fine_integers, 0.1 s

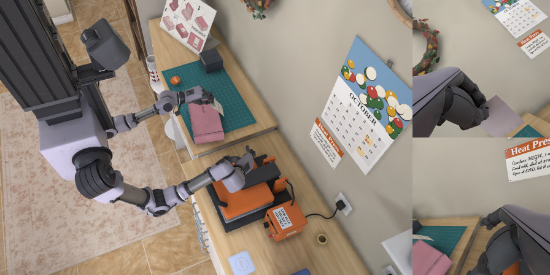R 583 -96 214, -9 78 -61, 100 9 -3, 96, tips 16 -12 123, 26 104 125, 5 106 125, -11 40 66, -27 38 60. L 573 243 193, 76 -13 -64, -63 11 -77, 0, tips 15 -41 123, 21 -52 125, 5 -52 124, -12 -43 56, -28 -40 51. Base. Camera 249 -785 1497, 15 53 -83, 95 -31 -3
58309,-9588,21429,-15958,-17189,-7483,9600,1561,-1204,12311,2574,10370,12503,500,10627,12513,-1128,3978,6570,-2707,3778,5981,57311,24295,19325,-15719,18658,-8722,0,1493,-4105,12317,2087,-5215,12462,500,-5222,12440,-1180,-4311,5575,-2780,-4040,5055,0,0,0

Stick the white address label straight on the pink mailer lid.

58346,-9556,21450,-15970,-17191,-7497,9600,1551,-1238,12279,2582,10491,12491,500,10611,12517,-1163,4000,6536,-2740,3789,5947,53610,24619,19325,-16134,18163,-8491,17,1603,-5020,11998,1990,-4557,12185,500,-4847,12270,-1171,-4319,5577,-2739,-3967,5115,0,-1,0
